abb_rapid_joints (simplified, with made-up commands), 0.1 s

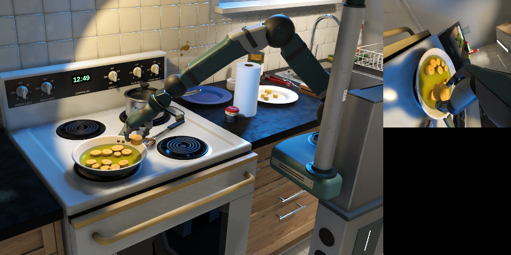R joints -57 34 94 9 -38, 423 549 104, 42 -3 -91, 6 100 -1, 24, tips 16 20 124, 15 73 125, 6 44 64. Torso joints 657. Base. Camera -722 1067 725, 76 -49 -42, -53 -85 4
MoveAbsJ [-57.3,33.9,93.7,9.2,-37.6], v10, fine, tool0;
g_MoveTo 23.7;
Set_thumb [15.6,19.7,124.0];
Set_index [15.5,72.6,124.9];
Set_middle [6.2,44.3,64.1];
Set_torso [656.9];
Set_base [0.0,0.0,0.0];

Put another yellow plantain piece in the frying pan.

MoveAbsJ [-58.1,35.8,91.7,9.2,-37.3], v80, fine, tool0;
g_MoveTo 8.8;
Set_thumb [16.0,25.6,123.0];
Set_index [16.0,67.8,124.3];
Set_middle [6.2,44.4,64.0];
Set_base [-0.1,0.0,0.0];
